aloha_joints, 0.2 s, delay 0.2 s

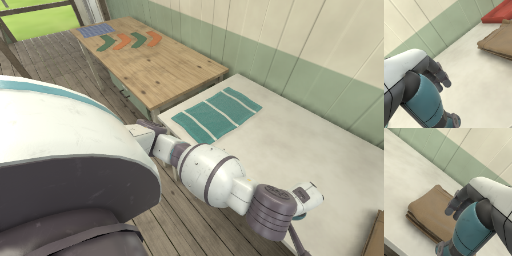R joints -31 67 16 139 22 -40 45, 448 -348 155, 26 6 -96, 94 20 27, 60, tips 21 18 153, 30 98 155, 6 98 155. L joints 45 37 -69 138 -5 -90 66, 477 -3 148, 26 -4 -97, -95 17 -26, 60, tips 21 -18 153, 30 -98 155, 6 -98 155. Torso joints 542. Base. Head 50 48. Camera 114 60 719, 43 51 -74, 77 -64 0
[0.783, 0.641, -1.211, 2.408, -0.080, -1.571, 1.157, 0.50, 0.021, -0.018, 0.153, 0.030, -0.098, 0.155, 0.006, -0.098, 0.155, -0.547, 1.166, 0.286, 2.433, 0.390, -0.704, 0.781, 0.50, 0.021, 0.018, 0.153, 0.030, 0.098, 0.155, 0.006, 0.098, 0.155, 0.542, 0.000, 0.000, 0.000, 0.874, 0.838]

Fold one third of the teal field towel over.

[0.783, 0.642, -1.210, 2.407, -0.078, -1.569, 1.157, 0.50, 0.021, -0.018, 0.153, 0.030, -0.098, 0.155, 0.006, -0.099, 0.154, -0.542, 1.167, 0.282, 2.433, 0.390, -0.706, 0.783, 0.50, 0.021, 0.017, 0.153, 0.030, 0.098, 0.155, 0.006, 0.098, 0.155, 0.542, 0.001, 0.059, -0.002, 0.874, 0.838]
